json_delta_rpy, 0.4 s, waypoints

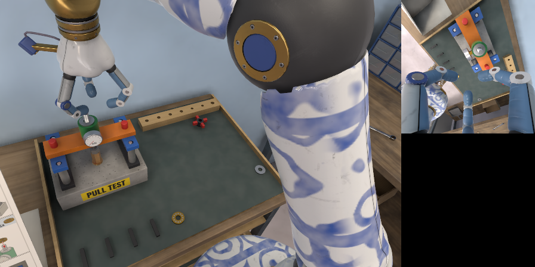R 511 189 1079, -1 0 -100, 50 -86 0, 41, tips 0 -29 132, 25 14 133, -25 14 132. Base. Camera 77 240 1453, 56 -40 -73, -47 -88 11

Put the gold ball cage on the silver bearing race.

{"arm": {"position": {"x": -81.9, "y": -61.0, "z": -48.2}, "rotation": {"roll": -0.1, "pitch": 0.2, "yaw": 0.0}, "thumb": {"thumb_x": 0.0, "thumb_y": 0.5, "thumb_z": 0.0}, "index": {"index_x": 0.2, "index_y": 0.3, "index_z": -0.1}, "middle": {"middle_x": -0.3, "middle_y": 0.3, "middle_z": -0.1}}, "base": {"forward": -0.1, "left": 0.0, "turn_left": 0.0}}
